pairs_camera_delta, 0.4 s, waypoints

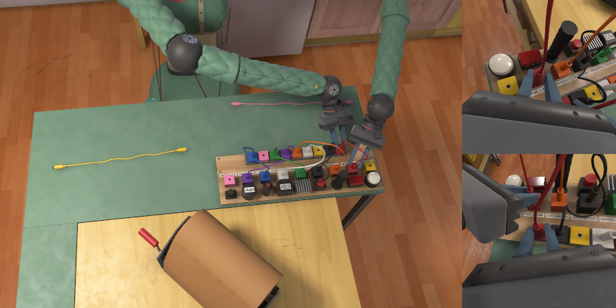R 391 -38 1572, 27 90 34, -91 36 -21, 23. L 438 30 1540, -31 89 32, -92 -37 15, 23. Base. Camera 1451, 2 -44 -90

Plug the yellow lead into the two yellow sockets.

R: position x=-32 y=-61 z=-36 rotation rx=+0.7 ry=-2.5 rz=-0.4 | L: position x=+21 y=-113 z=-40 rotation rx=+1.3 ry=+1.9 rz=-0.2 | base forward=+0 left=+0 turn_left=+0.0
